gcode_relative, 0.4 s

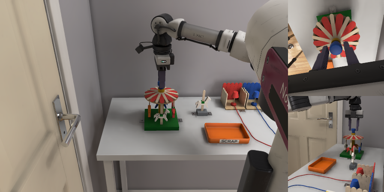R 699 409 983, 0 0 -100, 96 29 -1, 37. Camera -132 267 1383, 85 22 -48, 24 -97 -2

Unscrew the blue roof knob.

G91 G1 X0.1 Y-0.2 Z-0.4 A0.0 B0.0 C-44.5 S37.5
